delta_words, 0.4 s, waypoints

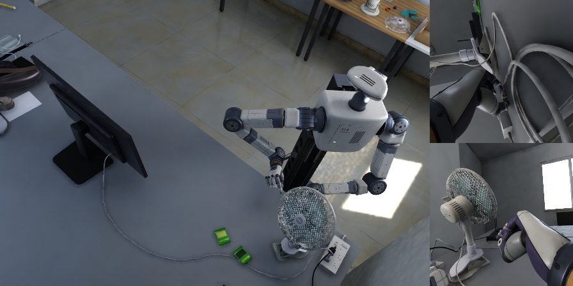R 472 1498 834, 23 38 -90, -58 -68 -44, 0, tips 21 45 80, 17 48 124, 6 43 74, -10 40 67, -22 39 60. L 683 1676 701, 52 59 -62, 77 0 64, 16, tips 15 -25 124, 15 -69 125, 6 -44 74, -10 -41 66, -21 -39 60. Base. Camera 1688, 8 80 59, 100 -10 0

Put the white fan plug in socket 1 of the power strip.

R right 0t501500500i500500500m500500500r500500500l500500500 L away 1 ccw 6 close 1t500500500i500500500m500500500r500500499l500500500 B500500500
